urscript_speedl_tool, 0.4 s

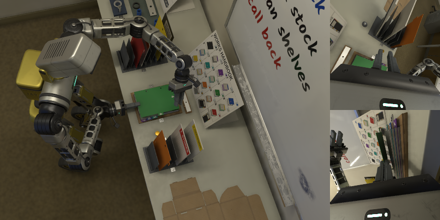R -26 1863 714, 96 4 28, -4 100 -1, 0. L 167 1674 654, -5 78 -63, -78 -43 -46, 15. Base. Camera 1916, 6 94 35, 100 -6 0

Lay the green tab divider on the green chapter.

speedl(in_tool([0.000, 0.011, 0.001, 0.00, 0.00, 0.00]), a=5) # right
rq_move(255) # right
speedl(in_tool([0.140, -0.010, -0.017, -0.01, 0.55, 0.48]), a=5) # left
rq_move(220) # left
set_base([0.000, 0.000, 0.000])
